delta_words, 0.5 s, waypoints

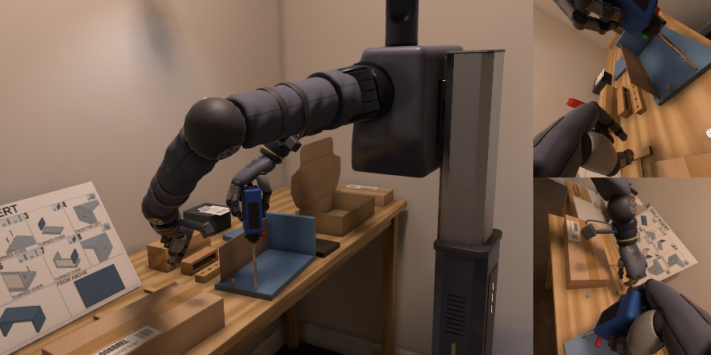R -49 359 1159, 1 100 -3, -98 0 -21, 35, tips 14 21 124, 24 71 125, 5 71 125, -10 43 56, -22 42 51. L -229 461 1131, -26 94 21, -31 13 -94, 6, tips 14 -32 125, 15 -62 126, 7 -43 74, -10 -40 66, -22 -39 59. Base. Camera 569, -1 23 97, 100 4 0

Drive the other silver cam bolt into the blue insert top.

R right 1 down 5 close 14t503541484i497478493m501478491r500500500l500500500 L right 0 tipaway 0 close 1t500500500i500500500m500500500r500500500l501501499 B499500500
